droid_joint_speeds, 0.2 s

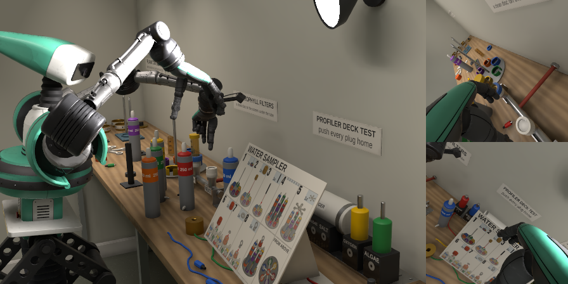R joints 33 110 19 124 111 -85 38, 354 -297 386, 0 0 -100, 100 0 0, 96, tips 15 -12 123, 21 106 124, 4 106 125, -13 107 122, -28 104 102. L joints 122 9 -114 72 93 -108 126, 551 90 202, -7 4 -100, -26 -96 -2, 75, tips 15 -2 127, 23 -92 126, 6 -93 126, -10 -40 66, -22 -39 60. Torso joints 251. Base. Camera -139 -1523 623, 39 89 -23, 91 -41 -4

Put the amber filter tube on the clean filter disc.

[0.00, -0.01, -0.01, 0.01, -0.01, 0.00, 0.00, 0.00, 0.000, 0.000, 0.000, 0.000, 0.000, 0.000, 0.000, 0.000, 0.000, 0.000, 0.000, 0.000, 0.000, 0.000, 0.000, 0.50, 0.50, 0.06, 0.58, -0.19, 0.37, -0.96, 0.34, 0.001, -0.008, -0.001, 0.000, 0.041, 0.002, 0.000, 0.037, 0.001, 0.000, 0.000, 0.000, 0.000, 0.000, 0.000, 0.003, 0.000, 0.000, 0.00]
